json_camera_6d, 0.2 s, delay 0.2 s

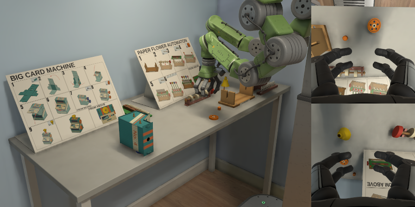R 329 -206 1867, 3 93 37, -60 31 -74, 48, tips 18 -32 131, 18 32 132, -18 32 131, -18 -33 131. L 247 -42 1541, 3 93 37, -73 27 -63, 48, tips 19 32 131, 18 -32 131, -18 -32 131, -18 32 131. Base. Camera 1426, -3 -93 -37
{"right": {"position": [0.329, -0.206, 1.867], "rotation": [0.801, 0.196, -0.565, -0.597, 0.314, -0.738], "gripper": 0.048, "thumb": [0.018, -0.032, 0.131], "index": [0.018, 0.032, 0.132], "middle": [-0.018, 0.032, 0.131], "ring": [-0.018, -0.033, 0.131]}, "left": {"position": [0.247, -0.042, 1.541], "rotation": [0.683, 0.255, -0.685, -0.730, 0.273, -0.626], "gripper": 0.048, "thumb": [0.019, 0.032, 0.131], "index": [0.018, -0.032, 0.131], "middle": [-0.018, -0.032, 0.131], "ring": [-0.018, 0.032, 0.131]}, "base": [0.000, 0.000, 0.000]}

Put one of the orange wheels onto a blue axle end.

{"right": {"position": [0.336, -0.217, 1.878], "rotation": [0.801, 0.196, -0.566, -0.598, 0.312, -0.739], "gripper": 0.049, "thumb": [0.018, -0.032, 0.131], "index": [0.018, 0.033, 0.131], "middle": [-0.018, 0.033, 0.131], "ring": [-0.018, -0.033, 0.132]}, "left": {"position": [0.248, -0.051, 1.535], "rotation": [0.683, 0.254, -0.685, -0.730, 0.273, -0.626], "gripper": 0.049, "thumb": [0.019, 0.032, 0.132], "index": [0.018, -0.032, 0.131], "middle": [-0.018, -0.032, 0.132], "ring": [-0.018, 0.032, 0.131]}, "base": [0.000, 0.000, 0.000]}
